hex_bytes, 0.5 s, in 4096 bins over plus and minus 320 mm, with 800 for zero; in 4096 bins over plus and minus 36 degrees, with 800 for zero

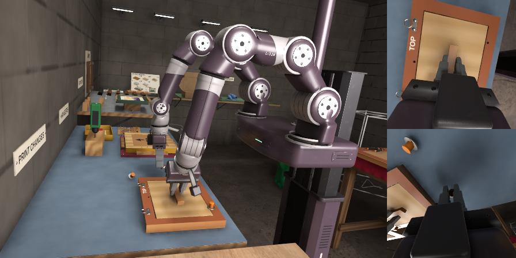R -95 384 1018, 7 100 1, -7 -1 100, 13. L -16 388 809, -14 85 51, 96 0 27, 19. Base. Camera 1310, 2 22 97, 100 -10 0

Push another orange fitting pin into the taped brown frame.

7547617767EC9F2420FFF800800800800800800FFF800800800
